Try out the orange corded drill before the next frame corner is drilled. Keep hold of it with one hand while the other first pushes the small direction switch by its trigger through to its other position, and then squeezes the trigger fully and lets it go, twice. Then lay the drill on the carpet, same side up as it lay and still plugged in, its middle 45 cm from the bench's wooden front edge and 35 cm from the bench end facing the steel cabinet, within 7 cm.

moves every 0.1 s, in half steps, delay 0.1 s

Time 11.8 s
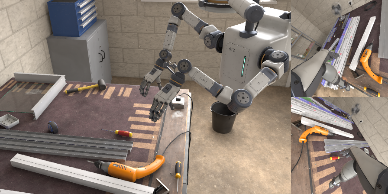C531 R511704609501600499418500443096t515488623i521606624m504606625r487607622l472604602e551602657 L517670508500600500582501557096t515512623i521394624m504394625r487393622l472396602e593650493

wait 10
R500500500
hold
hold
hold
hold
hold
hold
hold
Re504504505
Re508510512
Re511514515
Re514516516
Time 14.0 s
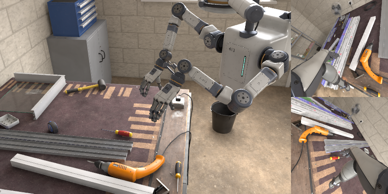C531 R511704609501600499418500443096t515488623i521606624m504606625r487607622l472604602e553604659 L517670508500600500582501557096t515512623i521394624m504394625r487393622l472396602e593650493

Re514516516
Re511516513
Re511516513
Rt500502501i500498501m500498500r500498500l500498501e513516515
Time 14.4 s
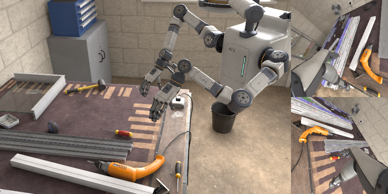C531 R511704608501600499418500443096t515488623i521606624m504606625r487607622l472604602e556607662 L517670508500600500582501557096t515512623i521394624m504394625r487393622l472396602e593650493

R495498491t500509501i500491501m500494500r500493500l500495503 L502498499498504501500
R487494475501496502500t500511503i500495502m500497501r500495500l500497502 L506494498496510499500e504490488
R476490453502492506500t500506500i500495500m500495500r500495500l500498501 L511488496493518498500e509478476
R465484434503488508500t500503500i500497500m500496500r500495500l500497502 L516482497489524497500e514478472
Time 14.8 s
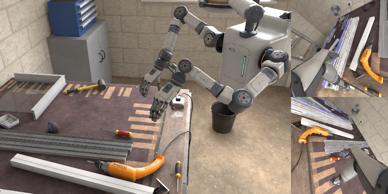C531 R509703605500600500419500441089t515497625i521600626m504602626r488601622l472601604e554611662 L518669507500600497585501552096t515512623i521394624m504394625r487393622l472396602e594648490

R456480418503484509500l500496502 L520480496487530498500
R452478413503484509500t500499500m500500499l500498501 L520478496486532496500
R451476409501484510500t500513501i500494501m500496500e482652483 L520478496486534496500
R451476411501484510500t500501500i500501500m500499500e479652456 L520478496486534496500
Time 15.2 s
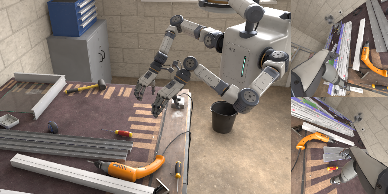C531 R501700589494600502425497434084t515498625i521596626m504598625r488596622l472597606e549626661 L521665506500599488594504534096t515512623i521394624m504394625r487393622l472396602e597645486

R451476404502482512500t500509500i500496500m500497500 L522478495486534496500
R452480406504482511500t500495499i500504499m500499500 L519480494486534496500
R452478406503482509500t500494499i500501499 L519480494485534499500
R452476406501482510500 L520480496485534499500
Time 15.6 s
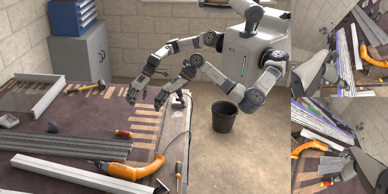C531 R488694566486599502436492423077t515504625i521595626m504596625r488596622l472597606e540656641 L526660505498597476600504505096t515512623i521394624m504394625r487393622l472396602e602642480

R454476408502482512500 L520482496486532496500
R453478408502482512500 L520482496486532496500
R451478409502484512500 L520482496486534496500
R451478409501484510500 L520480496486534496500
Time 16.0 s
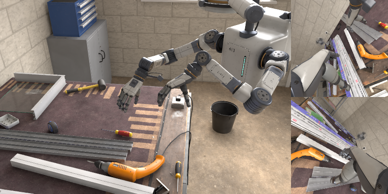C531 R479689549479598502447490416082t515499624i521595625m504595625r488596622l472597606e534658625 L530656503493594467598501483096t515512623i521394624m504394625r487393622l472396602e605640478

R454480414501484510500 L520480496486534496500
R458482423499486511500 L519482494486534496500
R465486440499490509500 L519482494484534497500
R476490460500492506500 L520480496484534497500
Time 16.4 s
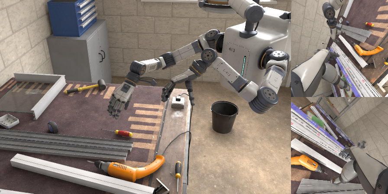C531 R468684527472596500459488410082t515498624i521595625m504595625r488596622l472597606e529653601 L534651502485590459589494455096t515512623i521394624m504394625r487393622l472396602e610637474

R487496479 L522480495487532498500
L522480495487532498500
R498500501 L521480493486534496500
L521482493486534496500
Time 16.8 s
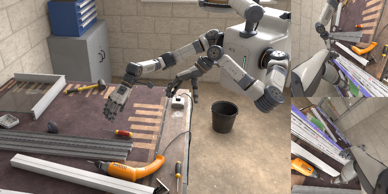C531 R466683523470595499462487408082t515498624i521595625m504595625r488596622l472597606e529651598 L539647501475585454575486435096t515512623i521394624m504394625r487393622l472396602e613634471

L521480493484532497500
L523478492484534497500
L523480492486532496500
L519482494489528497500
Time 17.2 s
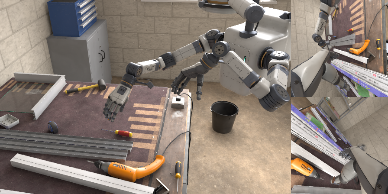C531 R466683523470595499462487409082t515498624i521595625m504595625r488596622l472597606e529652598 L543642499465580452555476420096t515512623i521394624m504394625r487393622l472396602e617632470

L515484495491522497500
L511490496493516498500
L506494498496508499500
hold
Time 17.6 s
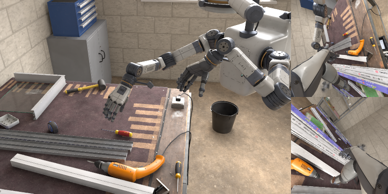C531 R466683523470595499461487409082t515498624i521595625m504595625r488596622l472597606e529652598 L546639498458578452542470414096t515512623i521394624m504394625r487393622l472396602e618630469

hold
hold
R500502500 L500504500
R500510500e499508503 L500512500e504506499
